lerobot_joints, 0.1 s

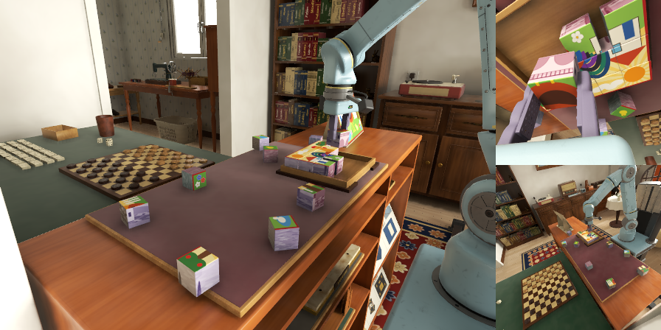R joints 30 10 12 118 -19 62 -21, 423 -124 115, 0 1 -100, 22 98 1, 39. Torso joints 347. Base. Camera 125 609 309, 58 -74 -34, -78 -62 0
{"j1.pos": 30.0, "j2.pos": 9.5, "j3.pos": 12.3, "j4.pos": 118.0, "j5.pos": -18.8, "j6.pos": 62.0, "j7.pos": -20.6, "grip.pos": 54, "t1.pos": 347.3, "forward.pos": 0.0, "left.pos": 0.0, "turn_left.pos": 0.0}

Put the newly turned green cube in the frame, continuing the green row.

{"j1.pos": 33.3, "j2.pos": 9.8, "j3.pos": 12.3, "j4.pos": 119.1, "j5.pos": -18.5, "j6.pos": 59.9, "j7.pos": -34.6, "grip.pos": 40, "t1.pos": 347.3, "forward.pos": 0.0, "left.pos": 0.1, "turn_left.pos": 0.0}
